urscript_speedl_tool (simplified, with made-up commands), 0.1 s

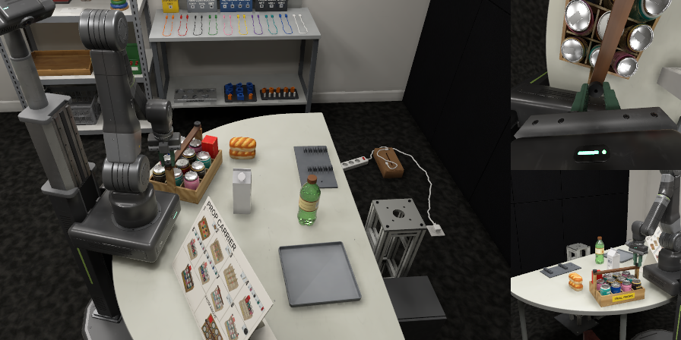R -305 996 1193, 0 100 0, 100 0 8, 25. Base. Camera 1184, 1 65 76, 100 -2 0

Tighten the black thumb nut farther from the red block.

speedl(in_tool([0.000, 0.000, 0.000, 0.00, -0.01, 2.09]), a=5)
rq_move(216)
set_base([0.000, 0.000, 0.00])
